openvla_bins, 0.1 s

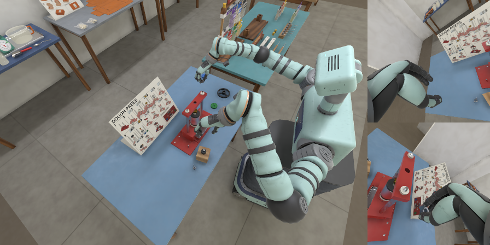R 104 -237 973, 4 55 84, -92 36 -18, 8, tips 12 29 104, 18 49 105, 3 49 105. L 89 35 650, 4 54 84, 100 0 -4, 33, tips 12 -17 104, 17 -62 105, 4 -62 105. Base. Camera 1019, -5 -55 -83

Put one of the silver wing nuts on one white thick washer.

128 128 129 128 128 128 0 128 128 128 128 128 128 128 128 128 128 127 129 128 128 128 105 128 128 128 128 128 128 128 128 128 127 129 128
